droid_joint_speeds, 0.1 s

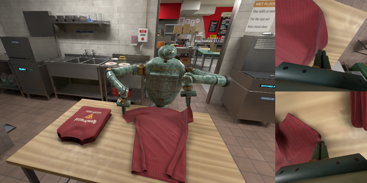R joints 105 65 -110 115 -124 83 27, 468 -315 815, 8 1 -100, 1 -100 -1, 3. L joints 109 48 -88 130 126 -125 -56, 442 207 956, 24 16 -96, -1 99 16, 3. Torso joints 233. Base. Camera 1337 -24 1467, -88 -17 -43, -20 98 2

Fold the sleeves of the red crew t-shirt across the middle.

[0.00, 0.00, 0.00, 0.00, 0.00, 0.00, 0.00, 0.99, 0.28, -0.85, -0.31, -0.19, 0.12, -0.06, 0.63, 0.99, 0.000, 0.000, 0.000, 0.00]
